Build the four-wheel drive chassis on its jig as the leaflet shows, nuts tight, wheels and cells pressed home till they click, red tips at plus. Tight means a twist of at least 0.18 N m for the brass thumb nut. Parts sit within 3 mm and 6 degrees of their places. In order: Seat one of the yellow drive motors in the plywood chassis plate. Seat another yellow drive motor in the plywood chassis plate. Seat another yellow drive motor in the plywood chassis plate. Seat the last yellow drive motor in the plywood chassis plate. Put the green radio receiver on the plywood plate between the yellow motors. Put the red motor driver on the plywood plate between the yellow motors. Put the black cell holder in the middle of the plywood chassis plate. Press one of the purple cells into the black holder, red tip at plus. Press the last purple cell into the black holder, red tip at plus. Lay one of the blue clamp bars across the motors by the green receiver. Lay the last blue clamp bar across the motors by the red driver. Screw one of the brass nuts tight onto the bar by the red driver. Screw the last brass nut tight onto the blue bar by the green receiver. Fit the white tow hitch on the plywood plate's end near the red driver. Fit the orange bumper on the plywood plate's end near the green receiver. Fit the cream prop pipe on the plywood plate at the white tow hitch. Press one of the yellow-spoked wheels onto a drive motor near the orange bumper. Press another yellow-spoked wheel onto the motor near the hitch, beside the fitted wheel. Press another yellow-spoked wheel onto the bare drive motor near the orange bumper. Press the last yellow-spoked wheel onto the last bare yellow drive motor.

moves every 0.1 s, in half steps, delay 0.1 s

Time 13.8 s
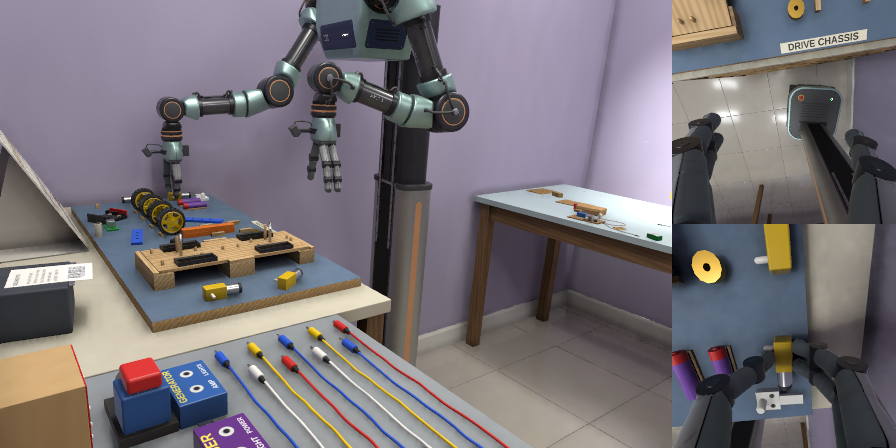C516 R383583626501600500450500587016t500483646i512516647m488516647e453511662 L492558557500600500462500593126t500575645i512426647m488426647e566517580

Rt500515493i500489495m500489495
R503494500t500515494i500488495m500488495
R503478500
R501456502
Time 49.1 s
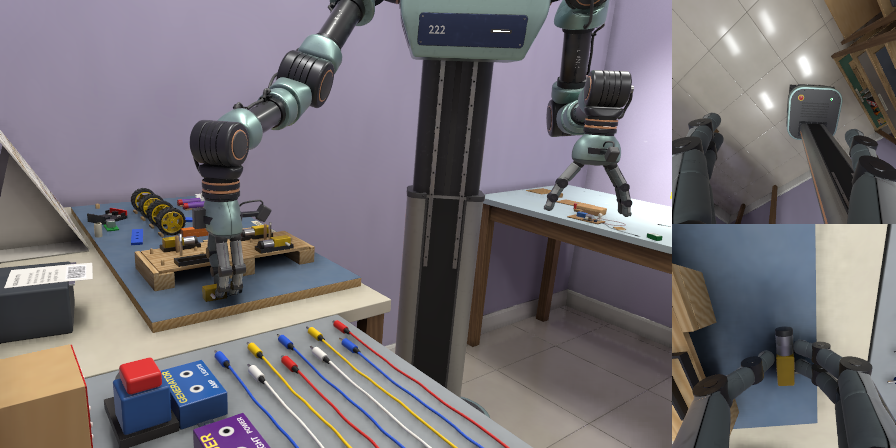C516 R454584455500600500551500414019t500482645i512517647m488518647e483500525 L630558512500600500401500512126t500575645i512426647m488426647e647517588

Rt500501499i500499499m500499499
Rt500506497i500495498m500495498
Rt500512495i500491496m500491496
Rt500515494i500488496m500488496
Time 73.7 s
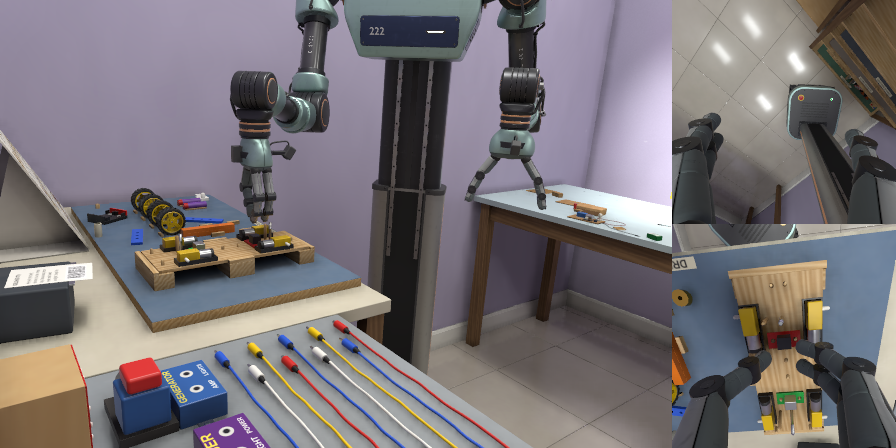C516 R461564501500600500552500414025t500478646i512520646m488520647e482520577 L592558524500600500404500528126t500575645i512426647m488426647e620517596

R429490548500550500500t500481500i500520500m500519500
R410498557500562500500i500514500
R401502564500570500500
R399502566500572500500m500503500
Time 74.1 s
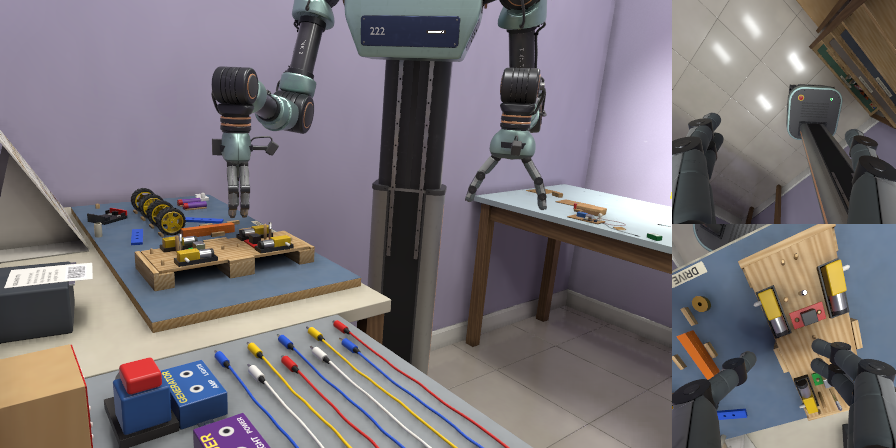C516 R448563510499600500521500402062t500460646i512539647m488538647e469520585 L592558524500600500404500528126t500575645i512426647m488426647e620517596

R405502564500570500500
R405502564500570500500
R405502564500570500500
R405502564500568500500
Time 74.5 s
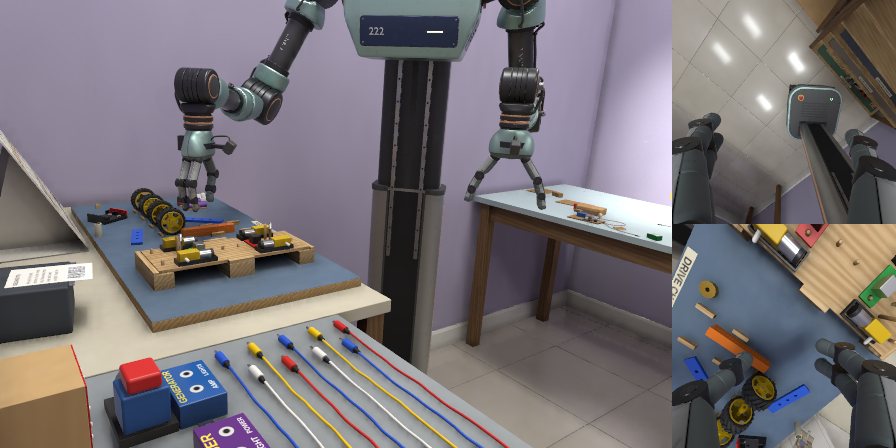C516 R426564523500600500469500405066t500458646i512541647m488541647e447514599 L591558524500600500404500528126t500575645i512426647m488426647e620517596

R404502565498570501500
R405500564498570501500
R405500564500570500500
R405502564500570500500
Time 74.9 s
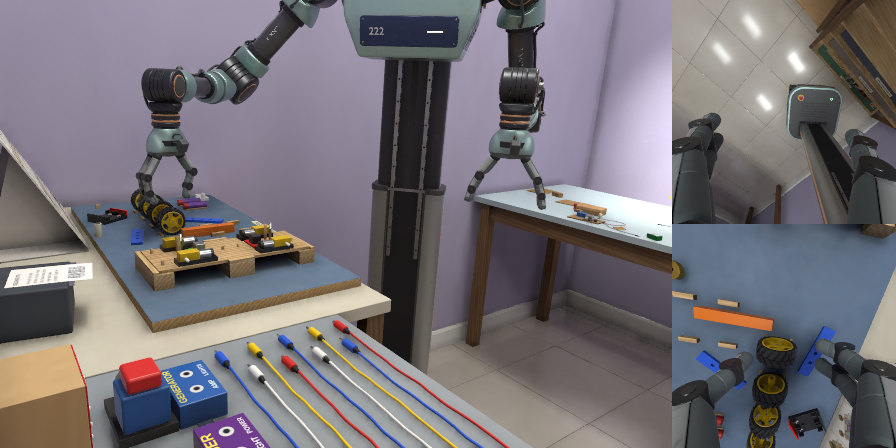C516 R406565536500600500427500432066t500458646i512541647m488541647e431501611 L591558524500600500404500528126t500575645i512426647m488426647e620517596

R407502562498568501500
R407502562498568501500
R405500564500570500500
R405500564500570500500
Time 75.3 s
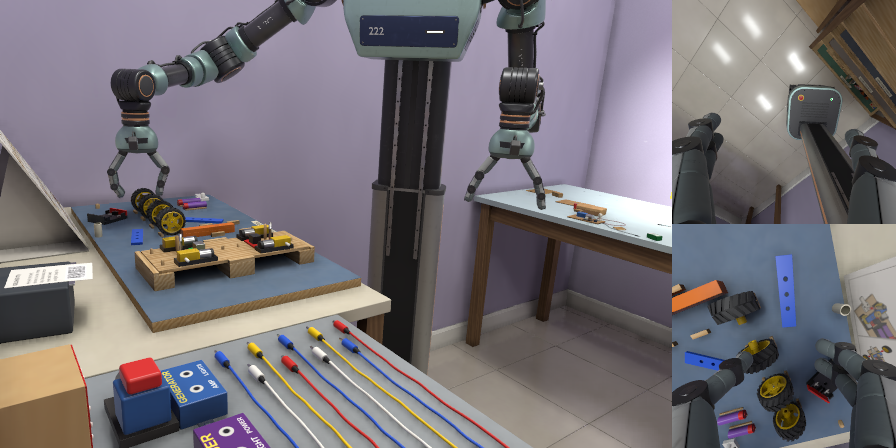C516 R385566549500600500403500477066t500458646i512541647m488541647e421488617 L591557524500600500404500528126t500575645i512426647m488426647e620517596

R405500564501568502500
R408504561501566502500
R434514545500550503500
R460522527500530503500
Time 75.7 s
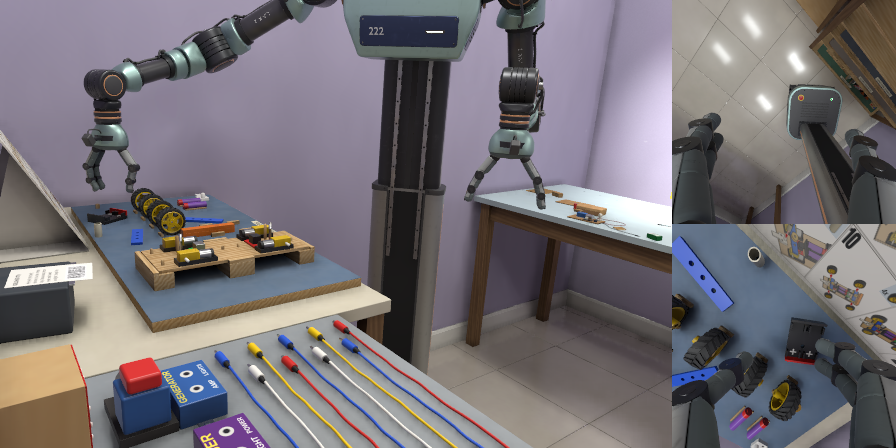C516 R364567562501600501404501527066t500458646i512541647m488541647e418484615 L591557524500600500404500528126t500575645i512426647m488426647e620517596

R485518514501512502500
R498506504
hold
hold
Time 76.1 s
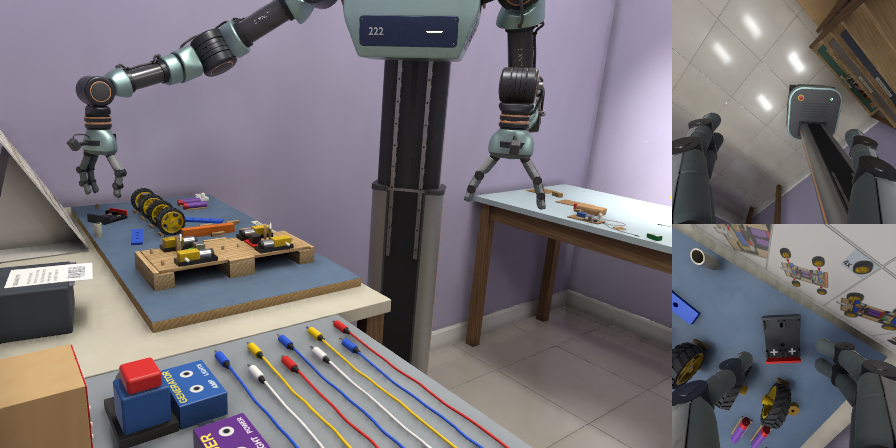C516 R359570566500600501408500540066t500458646i512541647m488541647e418486611 L591557524500600500404500528126t500575645i512426647m488426647e620517596

hold
hold
hold
R504496499
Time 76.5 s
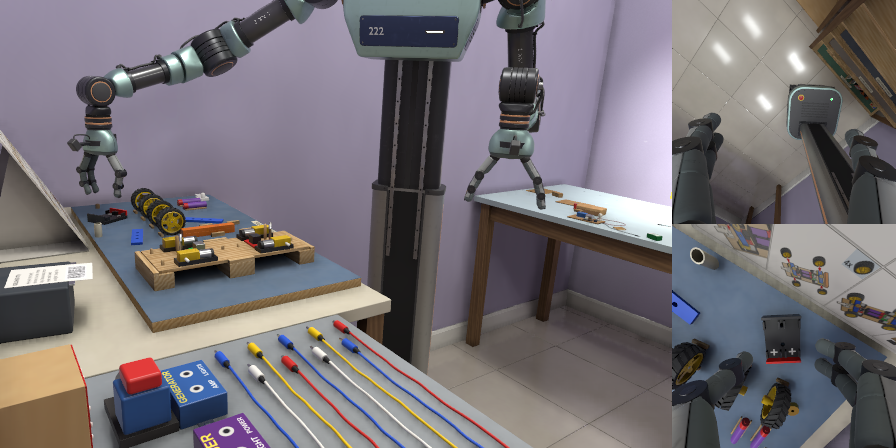C516 R359570566500600501408500540066t500458646i512541647m488541647e418486611 L591557524500600500404500528126t500575645i512426647m488426647e620517596

R506496501
hold
hold
hold
R504522502
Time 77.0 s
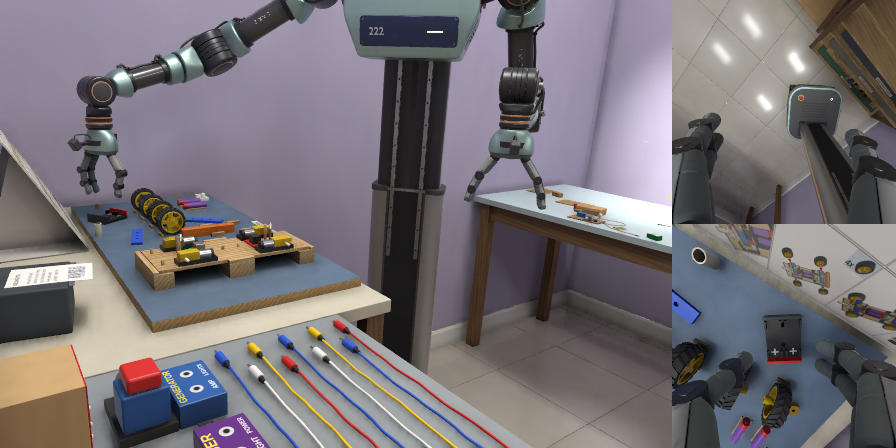C516 R359570566500600501408500540066t500458646i512541647m488541647e418486612 L591557524500600500404500528126t500575645i512426647m488426647e620517596

R506546501
R506558501498502501500
R501554502
R502544503
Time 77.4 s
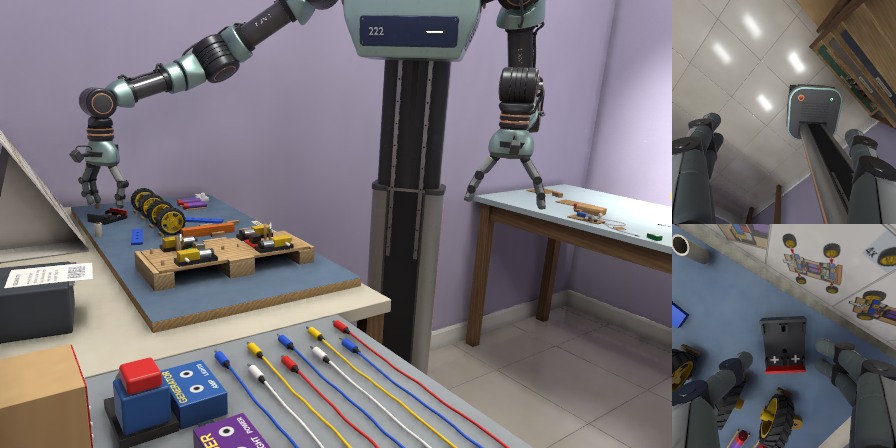C516 R359578566500600500409500540066t500458646i512541647m488541647e421490607 L591557524500600500404500528126t500575645i512426647m488426647e620517596

R503530500
R503514500500500500500
hold
Rm500501500
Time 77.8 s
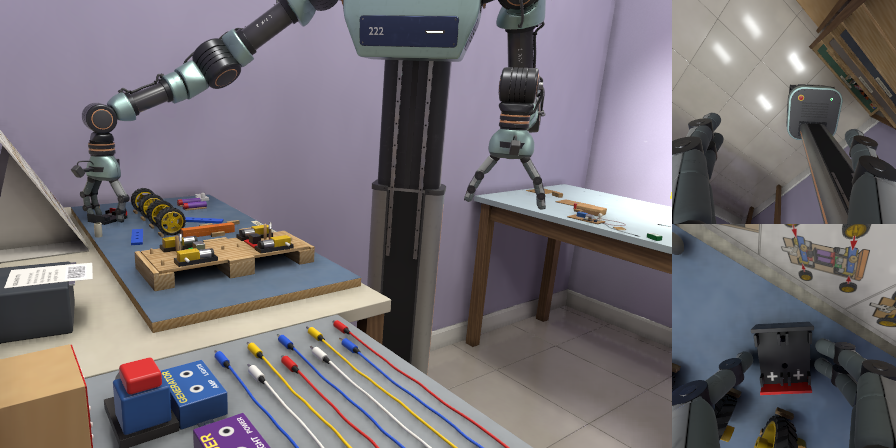C516 R359586566500600500409500541066t500458646i512541647m488541647e423493600 L591557524500600500404500528126t500575645i512426647m488426647e620517596

hold
Rt500504500i500496500m500496500
Rt500505500i500495500m500495500
Rt500505500
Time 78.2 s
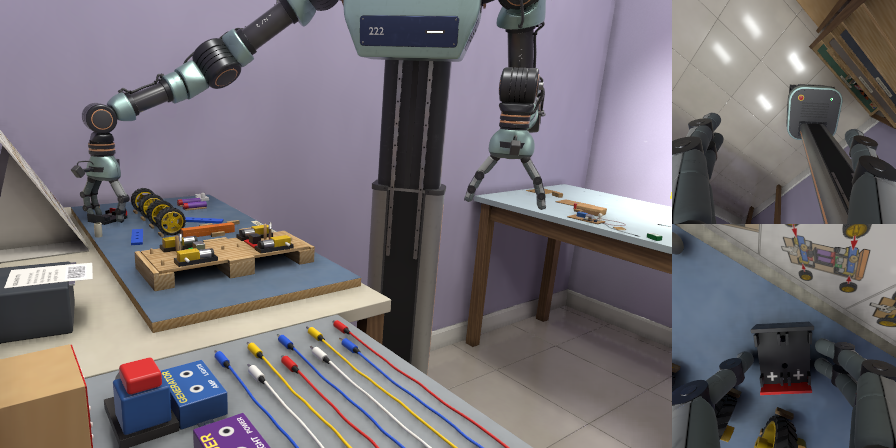C516 R359586566500600500409500541064t500459646i512540647m488541647e423493600 L591558524500600500404500528126t500575645i512426647m488426647e620517596

Rt500505500i500495500m500495500
Rt500505500i500495500m500495500
Rt500505500i500495500m500495500
Rt500501500i500495500m500495500
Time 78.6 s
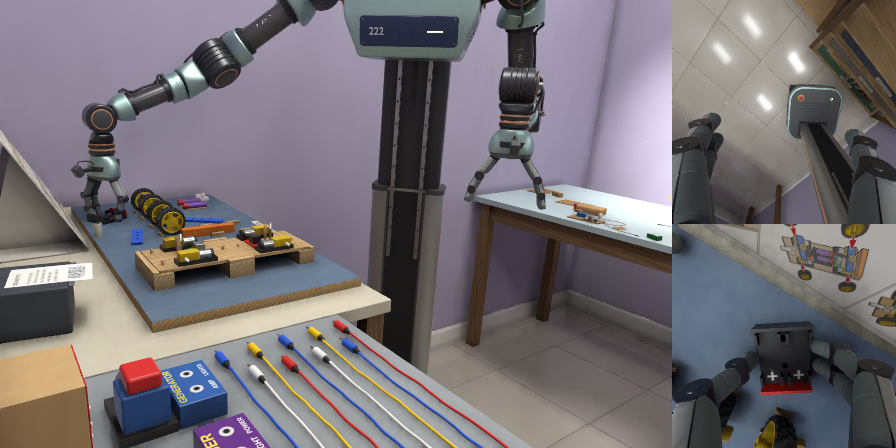C516 R359586566500600500409500541055t500465646i512536647m488538647e423493600 L591557524500600500404500528126t500575645i512426647m488426647e620517596

Ri500499500m500495500
R504500502i500500499m500495500
Rm500495500
hold
Ri500500501
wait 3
Rt500502500i500499500m500499500
Rt500505499i500496499m500496499
hold
Rt500505499i500496499m500495499
R504496502
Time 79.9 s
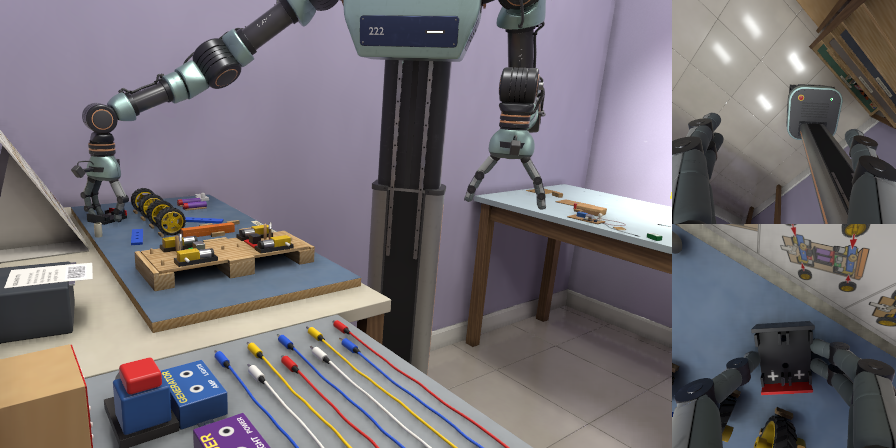C516 R359586566500600500409500541053t500466646i512536646m488536647e423493600 L591558524500600500404500528126t500575645i512426647m488426647e620517596

R503492500
R501478502i500496500
R501460502
R501438502
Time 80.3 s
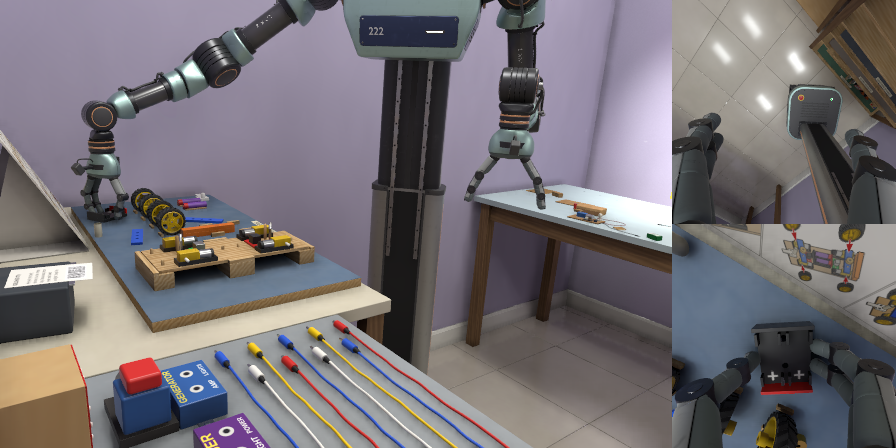C516 R359583566500600500409500541052t500466646i512535646m488535646e422492602 L591558524500600500404500528126t500575645i512426647m488426647e620517596

R507420500500496500500
R525418484500480500500
R550434463500460500500
R574464445499444498500
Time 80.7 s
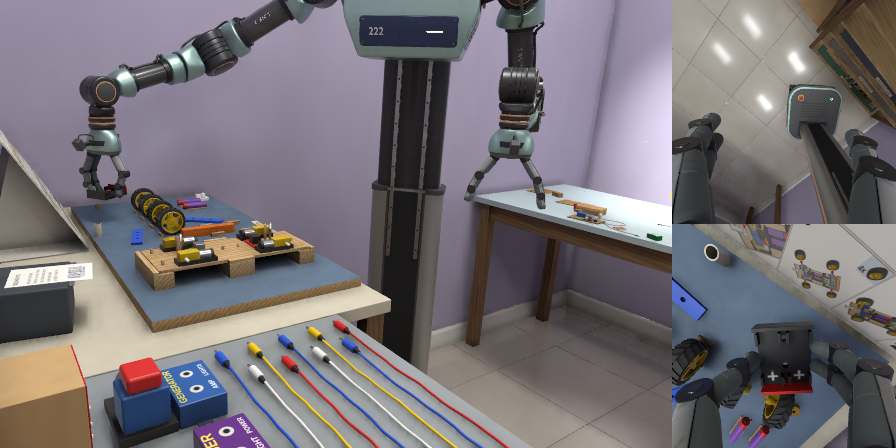C516 R363569563500600500405499532052t500466646i512535647m488535646e419486613 L591557524500600500404500528126t500575645i512426647m488426647e620517596

R587486432499432498500
R593498428499426498500
R590498427500426500500
R590498430500428500500
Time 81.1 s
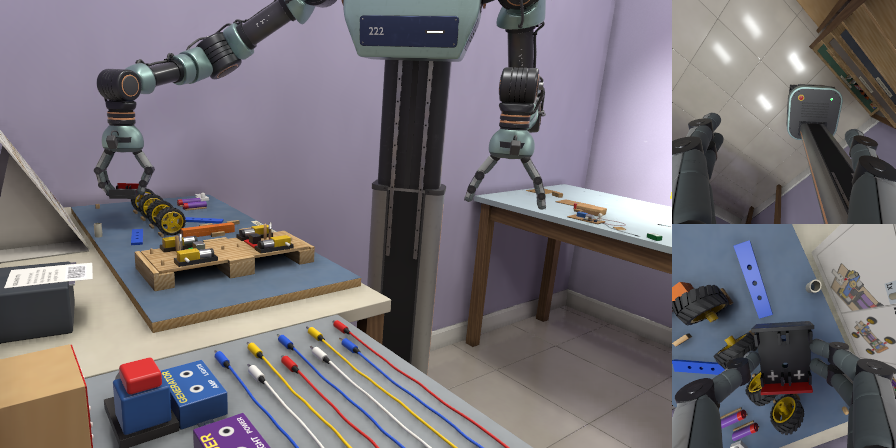C516 R380566549500600500402500482052t500466646i512535647m488535646e420487616 L591558524500600500404500528126t500575645i512426647m488426647e620517596

R590500430502428499500
R592500429500426497500
R593498428499426498500
R592498429500426500500
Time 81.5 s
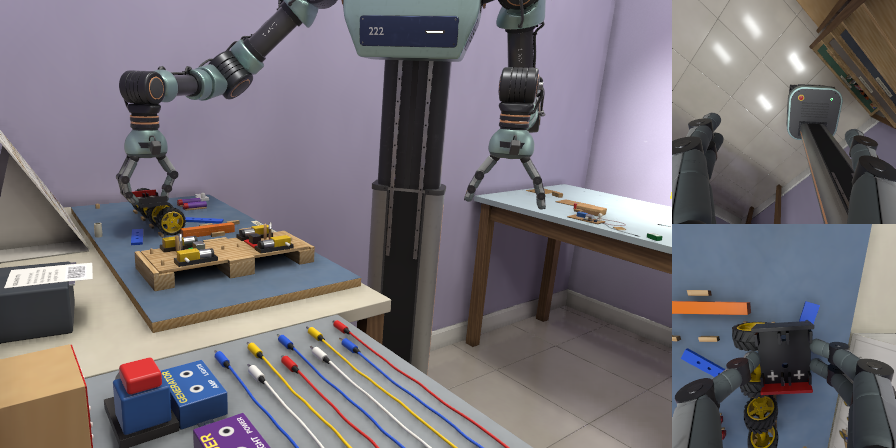C516 R399566534500600500424500435052t500466646i512535647m488535646e429499608 L591557524500600500404500528126t500575645i512426647m488426647e620517596

R593498428500424500500
R592498429500426500500
R592498429500426500500
R593500428500426500500
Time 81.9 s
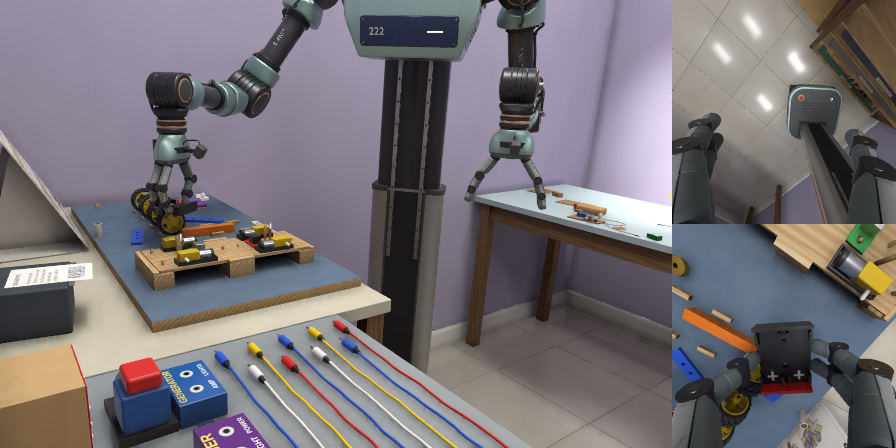C516 R418566519500600500469500405052t500466646i512535647m488535646e442511596 L591558524500600500404500528126t500575645i512426647m488426647e620517596

R591500432500426500500
R593500430500424500500
R590500430500426500500
R584506435500432500500
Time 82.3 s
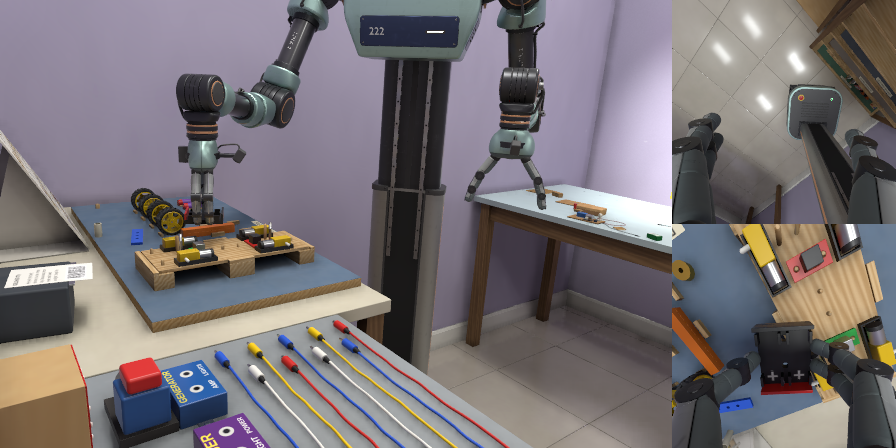C516 R437567504500600501523500403052t500466646i512535647m488535646e460516581 L592558524500600500404500528126t500575645i512426647m488426647e620517596

R572516443498442501500
R546530465497462500500
R519538488499484498500
R501528502
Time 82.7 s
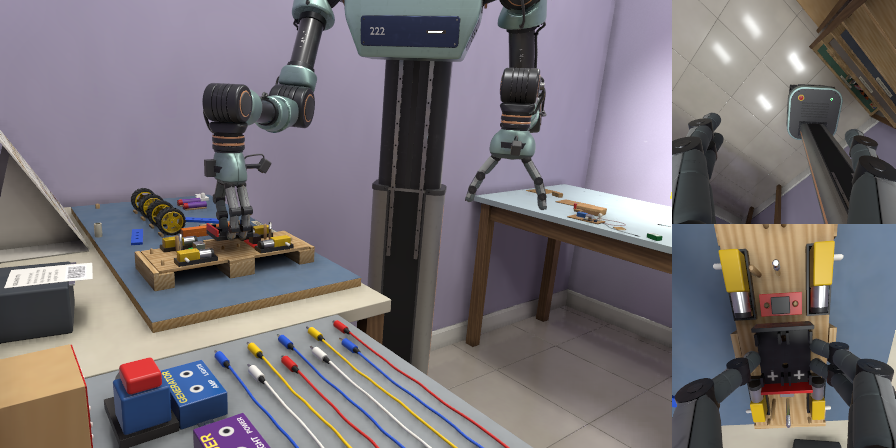C516 R450572494500600500555500417052t500466646i512535647m488535646e472516570 L592558524500600500404500528126t500575645i512426647m488426647e620517596

hold
hold
hold
hold
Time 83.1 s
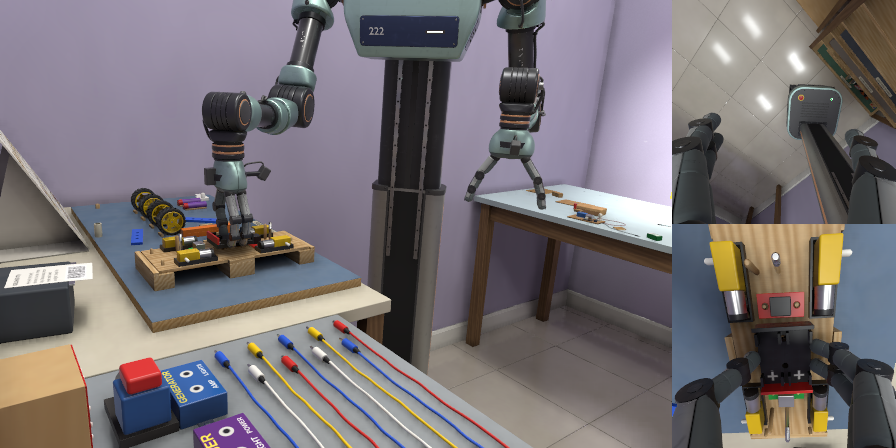C516 R450574494501600500555500417052t500466646i512535647m488535646e473516570 L591558524500600500404500528126t500575645i512426647m488426647e620517596

hold
R498498504
hold
hold
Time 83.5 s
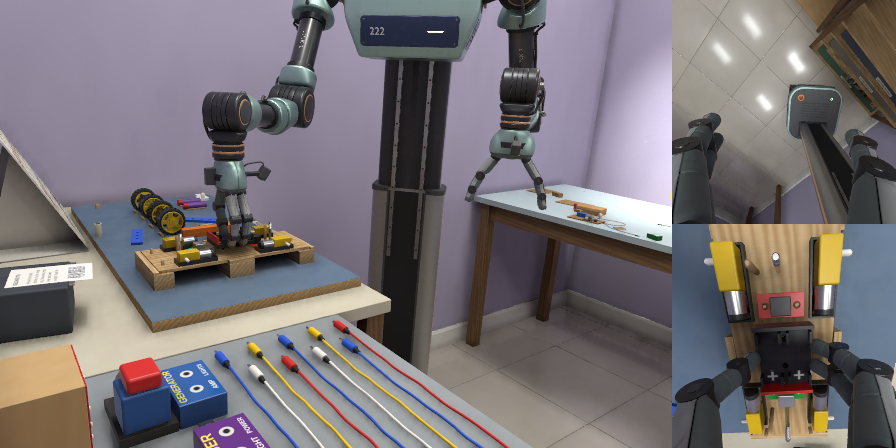C516 R450574494500600500555500417052t500466646i512535647m488535646e473516570 L592558524500600500404500528126t500575645i512426647m488426647e620517596

hold
R497502500
R494508499
R494512499502500499500
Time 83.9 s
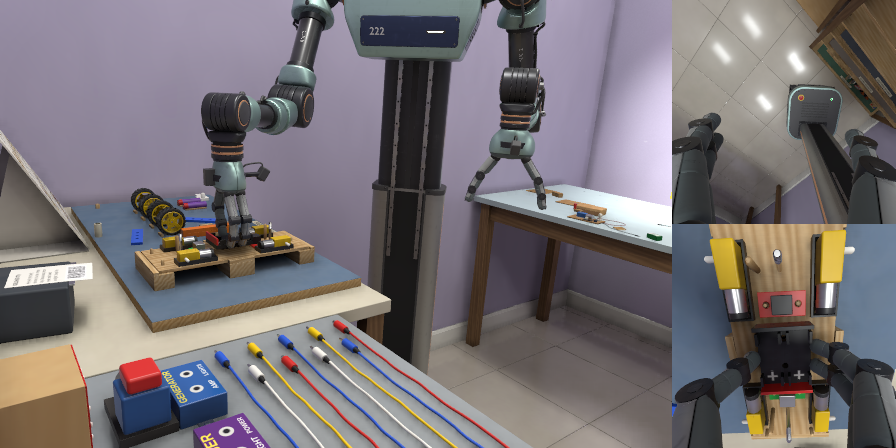C516 R449575494500600500555500417052t500466646i512535647m488535646e472516570 L592558524500600500404500528126t500575645i512426647m488426647e620517596

R498512501
R500508500
R501502502
hold
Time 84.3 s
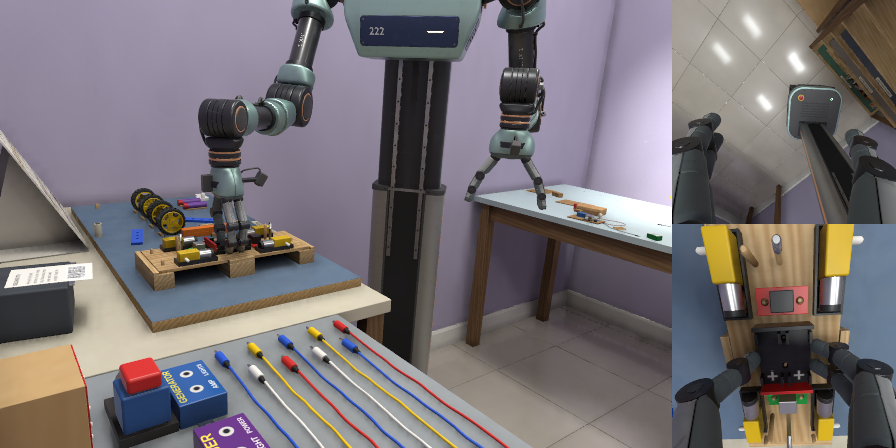C516 R449577493501600501555500417052t500466646i512535647m488535646e472515569 L592558524500600500404500528126t500575645i512426647m488426647e620517596

hold
Rt500503499i500497499m500497500
Rt500501500i500499500m500499500
Rt500499500i500501500m500501500
Rt500498500i500503500m500502500
Rt500497500i500504500m500504500
Rt500497500i500504500m500504500
Ri500502500m500504500
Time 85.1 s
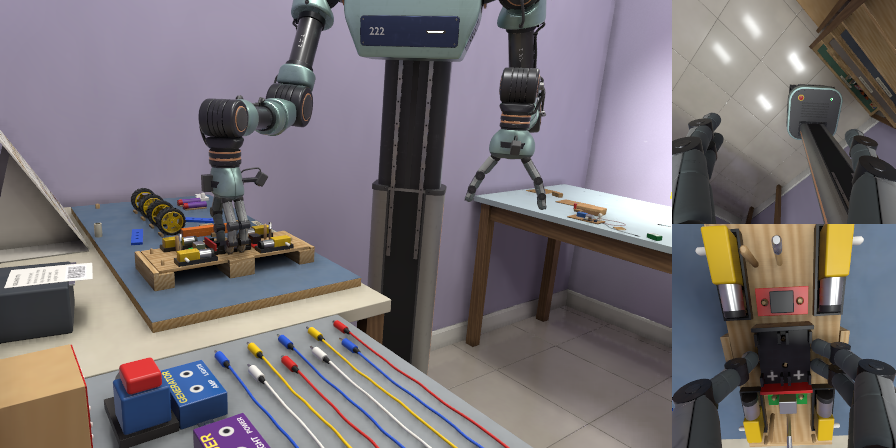C516 R449577494501600501555500417056t500463646i512537647m488537646e472515569 L592558524500600500404500528126t500575645i512426647m488426647e620517596

Rm500503500
R501496502
R501480502
R501460502t500498500m500499500
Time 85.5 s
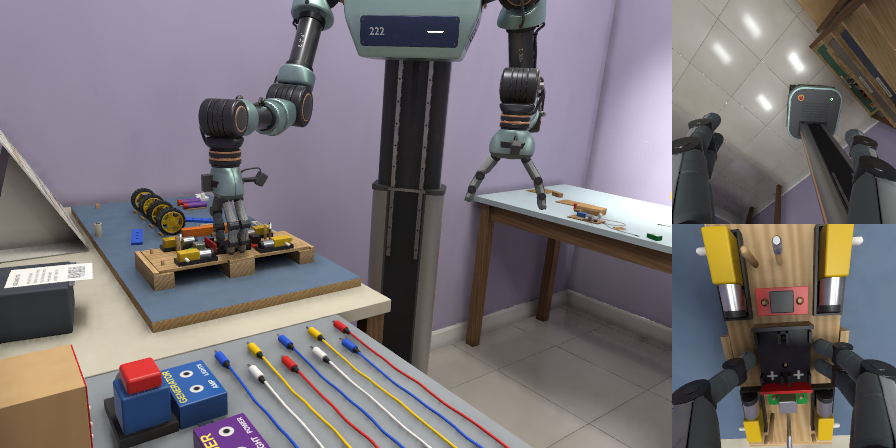C516 R449577494501600501555500417061t500462646i512539647m488540646e472515569 L592558524500600500404500528126t500575645i512426647m488426647e620517596

R500448503500500503500
R500448503
R502466503498500501500
hold
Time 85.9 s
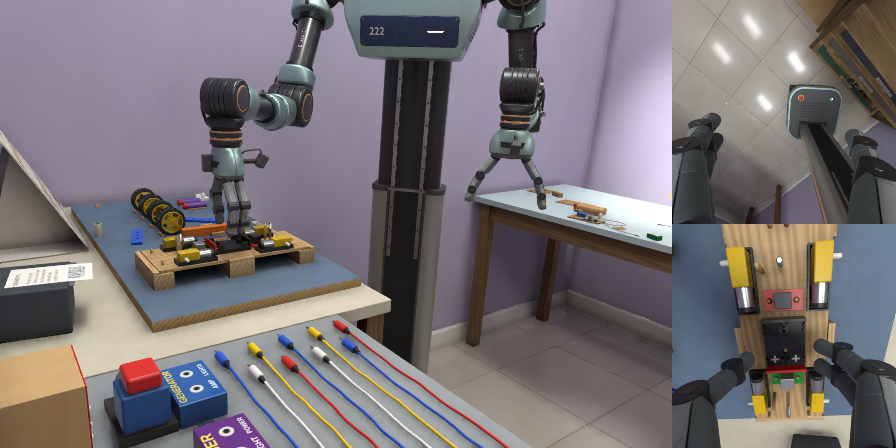C516 R449567494500600500555500417062t500460646i512539647m488540646e472515569 L592558524500600500404500528126t500575645i512426647m488426647e620517596

hold
hold
hold
hold
B500500494
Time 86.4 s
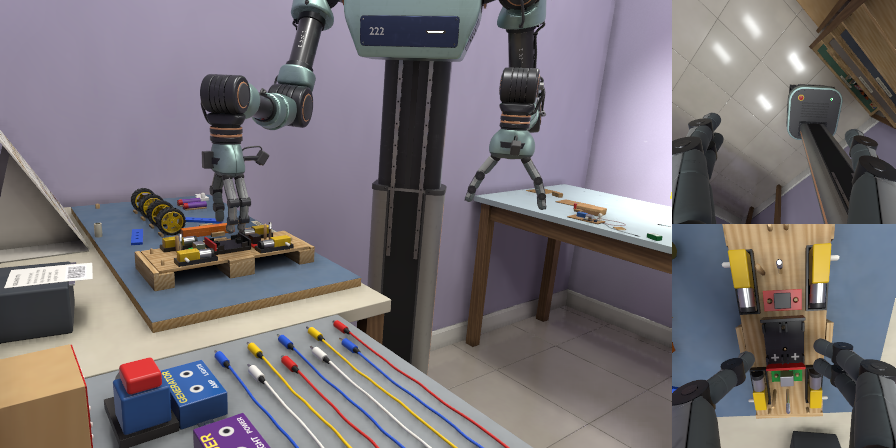C516 R449567494500600500555500417062t500460646i512539647m488540646e472516570 L592558524500600500404500528126t500575645i512426647m488426647e620517596

B500500485
B500500474
B500500464
B500500454
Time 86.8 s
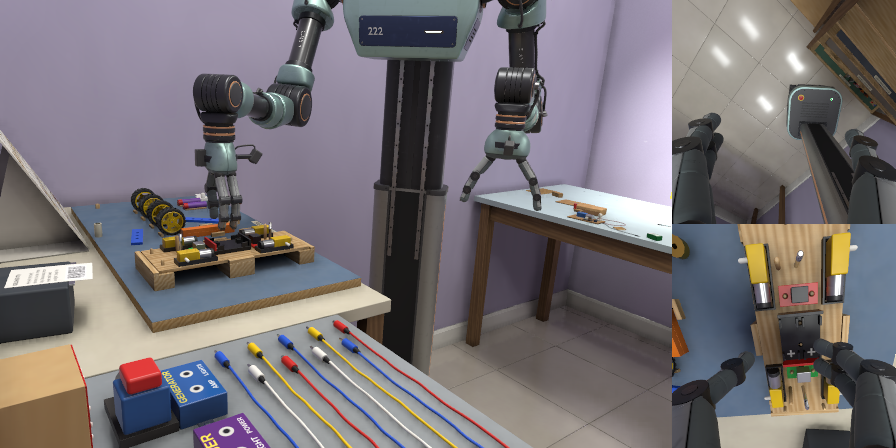C516 R443566499500600500551500414062t500460646i512539647m488540646e470516573 L587558521500600500406500533126t500575645i512426647m488426647e619517593

B500500445
B500500437
B500500430
B500500424
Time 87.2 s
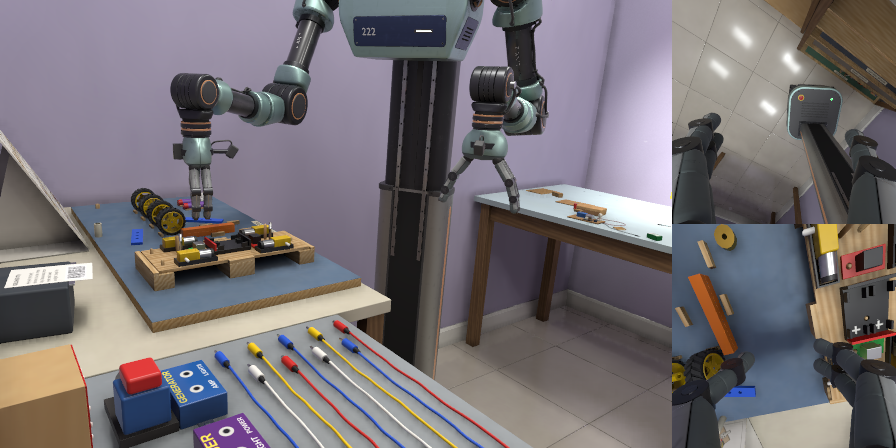C516 R427567518500600500535500406062t500460646i512539647m488540646e467516585 L573558516500600500412500548126t500575645i512426647m488426647e617517582

B500500421
B500500420
B500500417
B501500420
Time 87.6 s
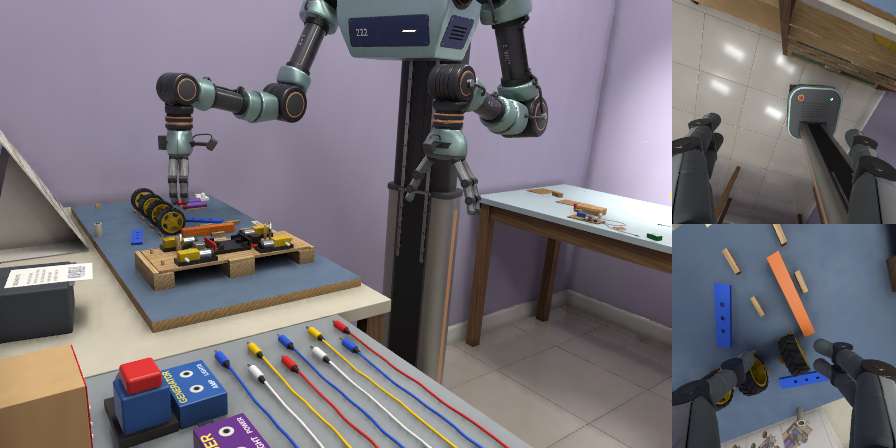C516 R411567549500600500512500401062t500460646i512539647m488540646e465516604 L552558513500600500426500567126t500575645i512426647m488426647e610517567

R501498502 B501500422
B500500425
B500500431
B500500437
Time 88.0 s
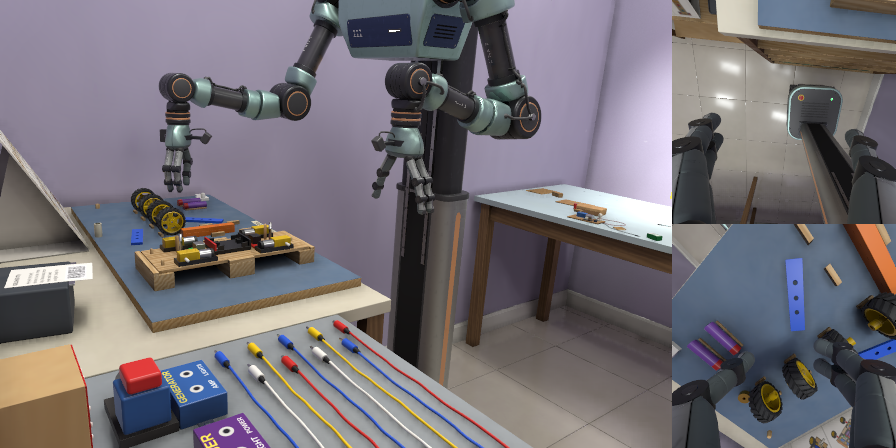C516 R402567581500600500490500401062t500460646i512539647m488540646e467516623 L531558514500600500443500582126t500575645i512426647m488426647e600517553

B500500445
B500500454
B500500464
B500500475
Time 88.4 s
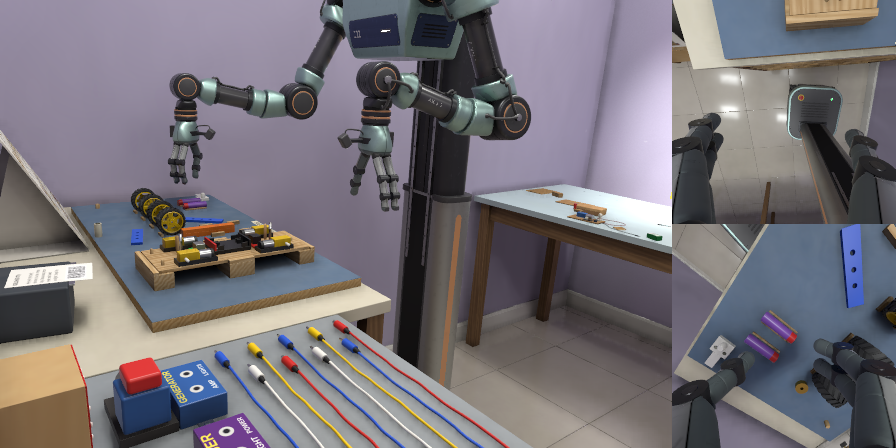C516 R400567604500600500475500403062t500460646i512539647m488540646e472516637 L518557518500600500456500590126t500575645i512426647m488426647e592517545

B500500486
hold
hold
hold
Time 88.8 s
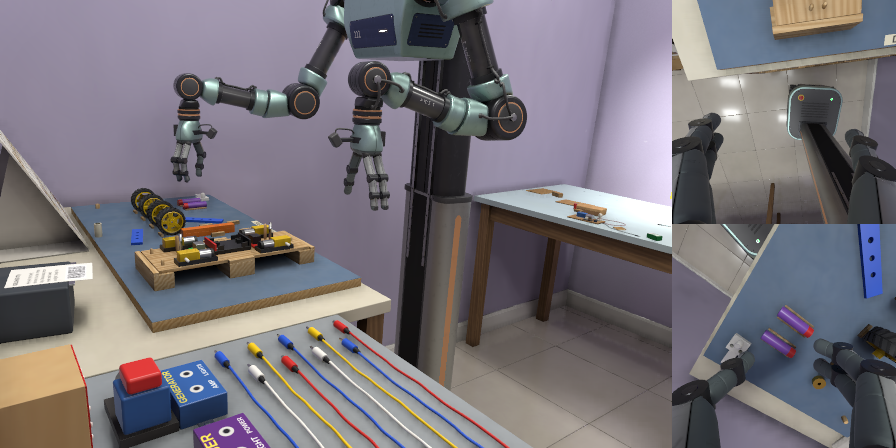C516 R401567609500600500471500404062t500460646i512539647m488540646e474516640 L515558519500600500460500592126t500575645i512426647m488426647e589517543

hold
hold
R498506504500482500500t500503500i500497500m500497500
R496516508500460500500t500512500i500488500m500488500
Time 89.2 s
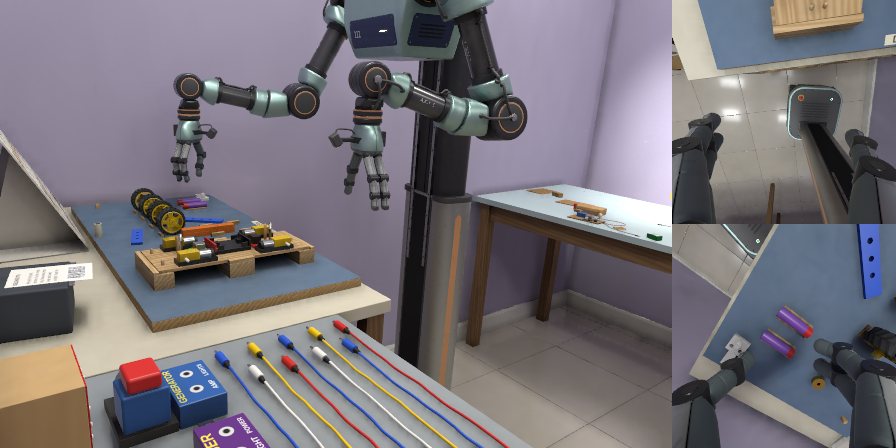C516 R401567609500600500472500404062t500460646i512539647m488539646e474516640 L515558519500600500460500592126t500575645i512426647m488426647e589517543

R494524512500440500500t500512500i500488500
R492530513500426500500t500512500i500488500m500488500
R492532513500420500500t500501500i500497500m500496500
R492532513500422500500t500504499i500497500m500497500
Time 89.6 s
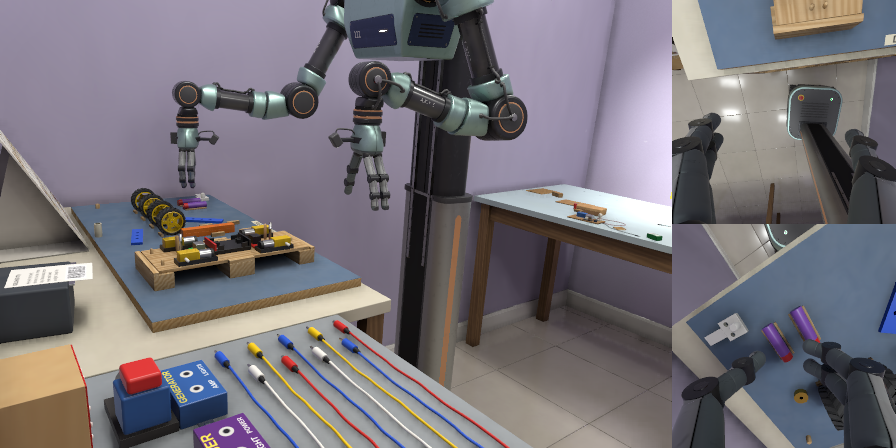C516 R399573611500600500518500402037t500473646i512526647m488527646e472515641 L515558519500600500460500591126t500575645i512426647m488426647e589517543

R494528512500440500500t500504500i500497500m500497500
R496522508500458500500t500505500i500495500m500496500
R500512503498478501500t500504500m500496500
Rm500499500
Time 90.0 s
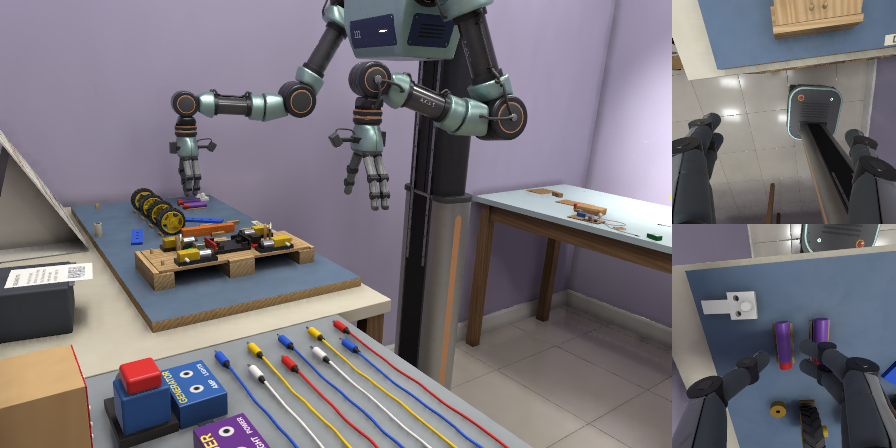C516 R397578613500600500555500416029t500477645i512523647m488523646e471515642 L515558519500600500460500591126t500575645i512426647m488426647e589517543

Rt500505499i500497499m500497499
Rt500501500i500499500m500499500
R503500500t500499500m500499500
R501514502
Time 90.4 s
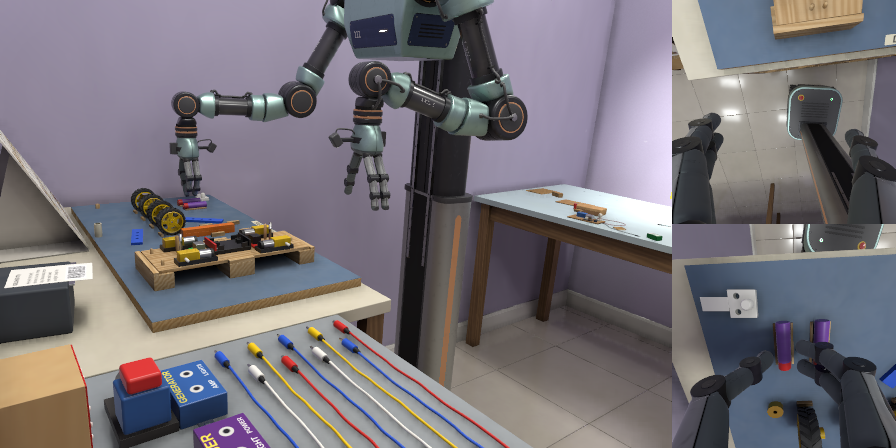C516 R397579613500600500556500417024t500480645i512520646m488521646e471515642 L515558519500600500460500591126t500575645i512426647m488426647e589517543

R501526502
R501528502
R503522500
R503512500
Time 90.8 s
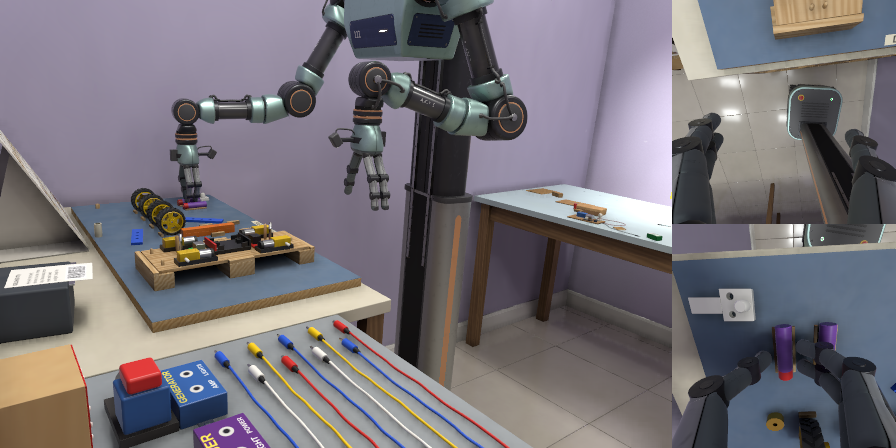C516 R397584613500600500556500417026t500478645i512521647m488521646e471514642 L515558519500600500460500591126t500575645i512426647m488426647e589517543

hold
hold
Rt500504500i500496500m500497500
Ri500495500m500496500
Rt500504500i500495500
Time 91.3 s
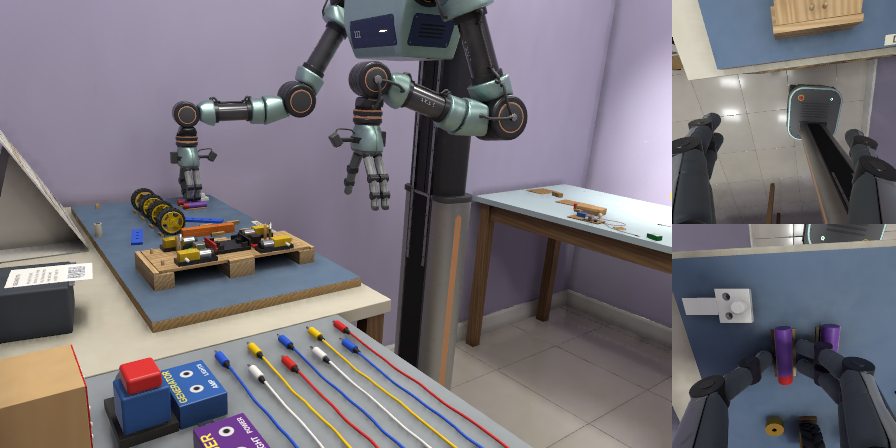C516 R397585613500600500556500417022t500480645i512519647m488520646e471514642 L515558519500600500460500591126t500575645i512426647m488426647e589517543

Rt500504500i500495500m500496500
Rt500504500i500495500m500496500
Rt500504500i500499500
Rt500499500m500496500
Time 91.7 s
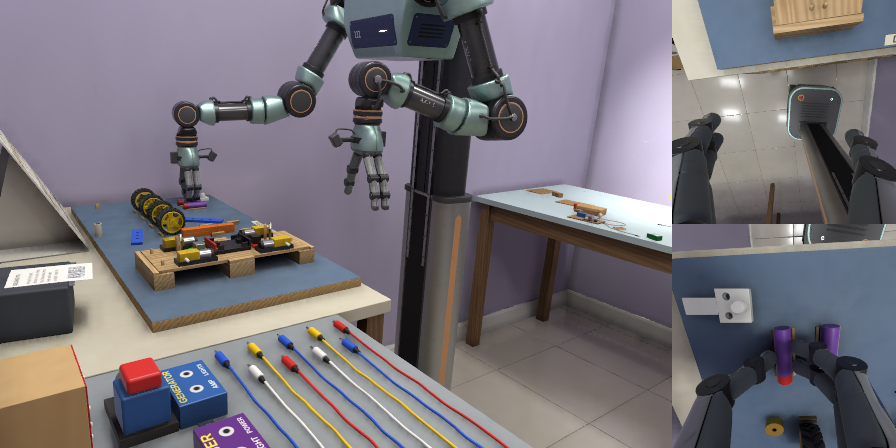C516 R397585613500600500556500417015t500484646i512515647m488516646e471514642 L515558519500600500460500591126t500575645i512426647m488426647e589517543

Rt500501499i500498499m500501500
Rt500506498i500494498m500497499
Rt500511496i500491497m500495498
Rt500513495i500490496m500492497
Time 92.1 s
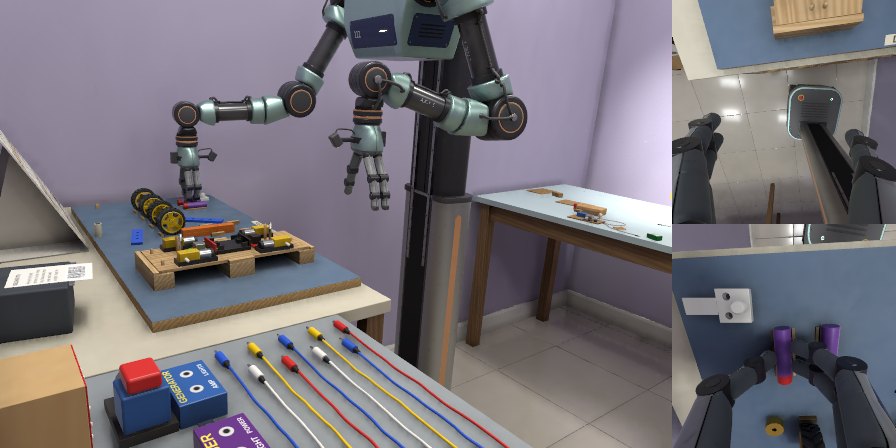C516 R397585613500600500556500417013t500484645i512515647m488515646e471514642 L515558519500600500460500591126t500575645i512426647m488426647e589517543

R501496502i500489496m500492497
R501492502t500510496
R501480502
R503466500t500510496
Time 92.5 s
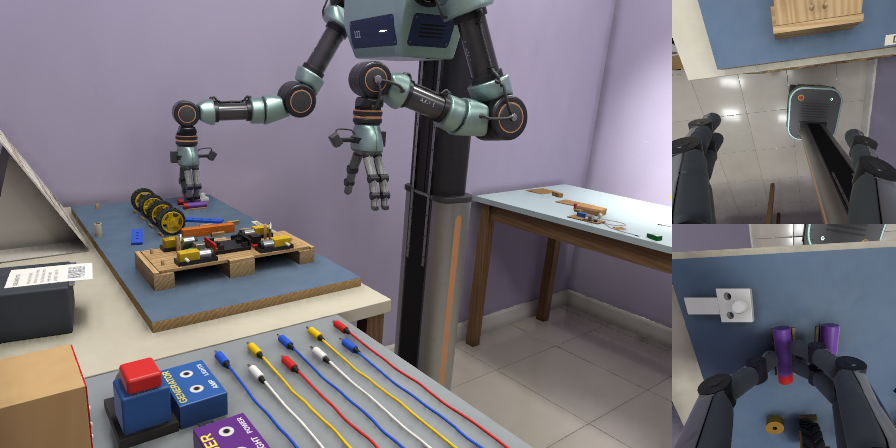C516 R397584613500600500556500417011t500486645i512514647m488514646e471514642 L515558519500600500460500591126t500575645i512426647m488426647e589517543

R503444500
R503426500
R501426502
R501440502502500499500
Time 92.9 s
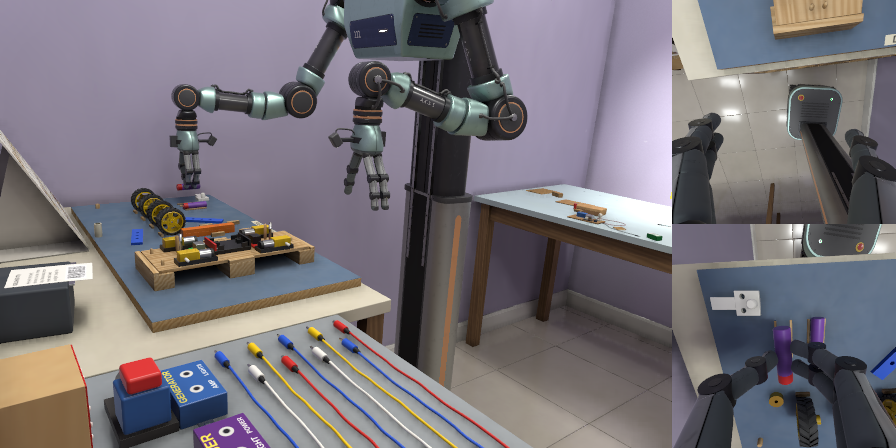C516 R397572613500600500556500417011t500486645i512514647m488514646e472515643 L515558519500600500460500591126t500575645i512426647m488426647e589517543

R501464502
hold
hold
hold
B500503502
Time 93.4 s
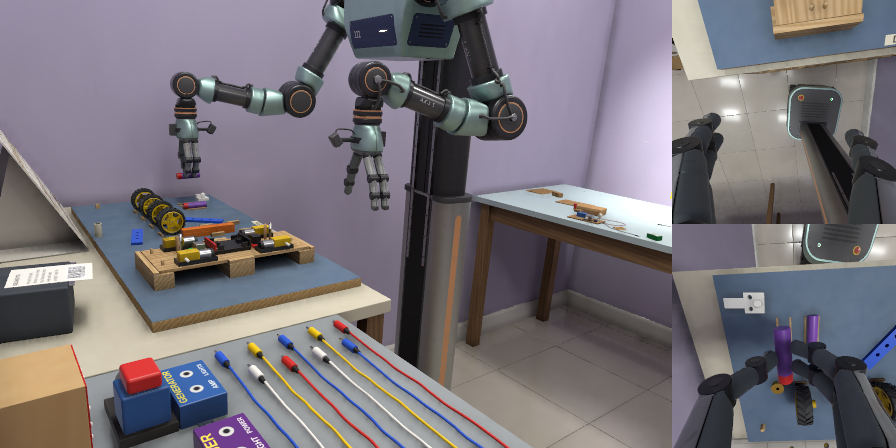C516 R397566613500600500556500417011t500486645i512514647m488514646e471514643 L515558519500600500460500591126t500575645i512426647m488426647e589517543

B500512510
R502496499 B499526521
B498539532
B498550540
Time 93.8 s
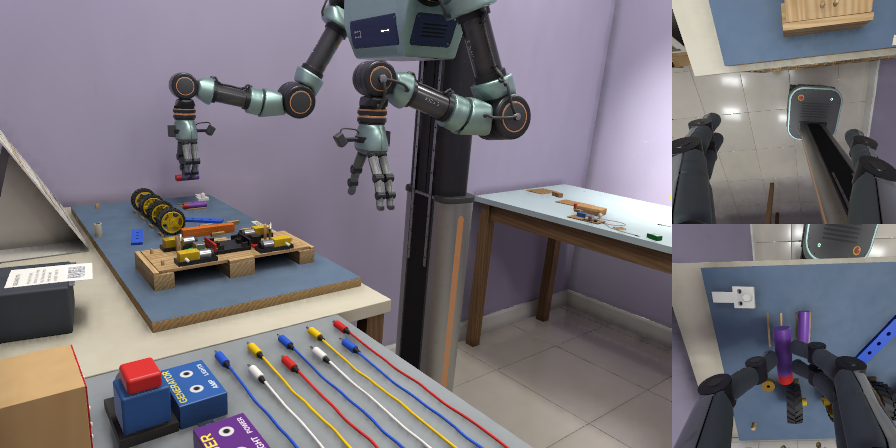C516 R398566606501600500558499419011t500486645i512514647m488514646e471514636 L519557515500600499457501590126t500575645i512426647m488426647e593517540

B497558547
B497562551
B496564553
B496563552
